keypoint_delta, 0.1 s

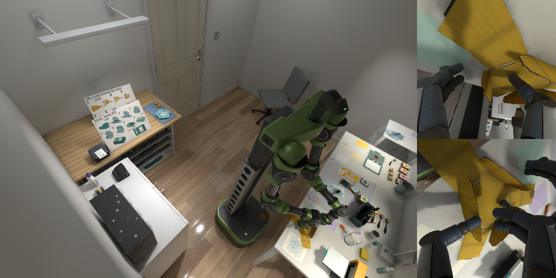R 868 1473 458, 45 88 15, 84 -47 27, 18, tips 0 -17 129, 12 18 130, -12 18 130. L 953 1495 519, -42 86 29, -43 9 -90, 80, tips 0 49 146, 12 -48 147, -12 -48 147. Base. Camera 2278, 7 76 65, 100 -10 0

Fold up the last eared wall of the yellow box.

R501514500511496504516487506t500499501i500500500m500500500 L498504499500503497505497509t500507500i500500500m500500500 B500500500
